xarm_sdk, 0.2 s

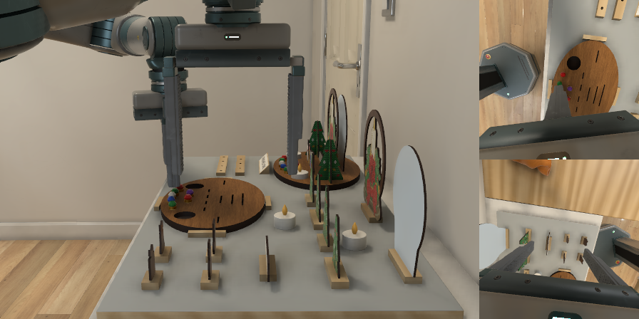R 497 -447 176, -1 0 -100, -91 42 1, 128. L 519 -100 61, 0 0 -100, 99 -17 0, 0. Camera 247 -1040 343, 38 89 -24, 92 -40 -2
right.set_servo_cartesian([496.7, -447.3, 175.8, 179.6, 0.0, -115.0])
right.set_gripper_position(850)
left.set_servo_cartesian([519.1, -99.6, 61.4, -180.0, 0.1, 80.2])
left.set_gripper_position(0)

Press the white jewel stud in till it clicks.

right.set_servo_cartesian([495.4, -446.8, 176.1, 179.7, 0.0, -115.0])
left.set_servo_cartesian([510.9, -112.5, 55.6, -180.1, 0.2, 80.2])
